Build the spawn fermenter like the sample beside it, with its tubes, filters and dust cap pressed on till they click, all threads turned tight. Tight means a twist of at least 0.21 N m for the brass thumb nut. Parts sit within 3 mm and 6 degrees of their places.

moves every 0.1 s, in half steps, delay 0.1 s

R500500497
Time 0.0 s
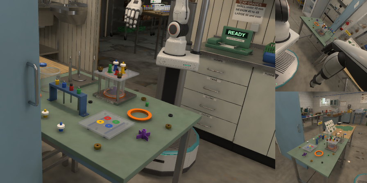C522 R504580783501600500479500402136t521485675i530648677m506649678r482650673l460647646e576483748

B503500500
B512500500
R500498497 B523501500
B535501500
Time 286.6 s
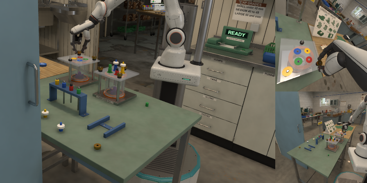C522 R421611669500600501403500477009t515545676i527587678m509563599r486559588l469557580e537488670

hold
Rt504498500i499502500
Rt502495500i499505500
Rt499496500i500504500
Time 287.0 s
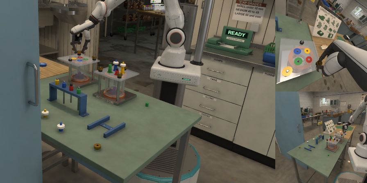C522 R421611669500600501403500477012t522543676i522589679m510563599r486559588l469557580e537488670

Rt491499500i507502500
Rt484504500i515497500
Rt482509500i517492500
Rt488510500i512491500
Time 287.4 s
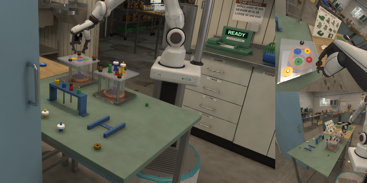C522 R421611668500600501403500477013t510542676i533590679m509563599r486559588l469557580e537488670

Rt497509499i503491499
Rt505509499i497491498
Rt507509499i494491498
Rt508505500i496495499
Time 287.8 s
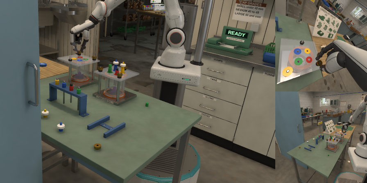C522 R421611669500600501403500477000t503552676i539579678m509563599r486559588l469557580e537488670

Rt508504500i496496499
Rt509504499i495496498
Rt511504499i494497498
Rt512504498i493497497
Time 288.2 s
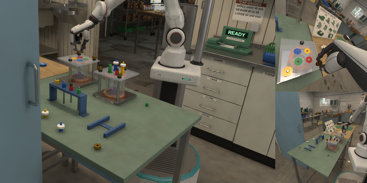C522 R421611669500600501403500477002t506549676i535582679m509563599r486559588l469557580e537488670

Rt513505498i492496497
Rt513506497i492494497
Rt512507498i494493498
Ri497492498
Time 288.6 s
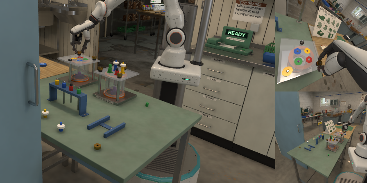C522 R421611669500600501403500477010t517544676i525587678m509563599r486559588l469557580e537488670

Rt505500500i498501500
Rt503497500i499504500
Rt502496500i499504500
Rt495497500i504503500
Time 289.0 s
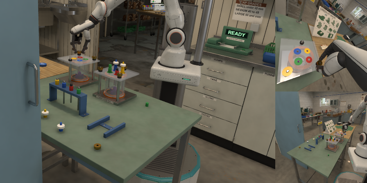C522 R421611669500600501403500477013t522542676i522589679m510563599r486559588l469557580e537488670

Rt486501500i511499500
Rt481507500i517494500
Rt484510500i515491500
Rt493510499i507491499
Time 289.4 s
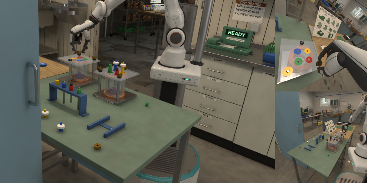C522 R421611668500600501403500477010t506544677i537588679m509563599r486559588l469557580e537488670

Rt502509499i498491499
Rt507509499i494490498
Rt508506500i495493499
Rt508505499i496495498
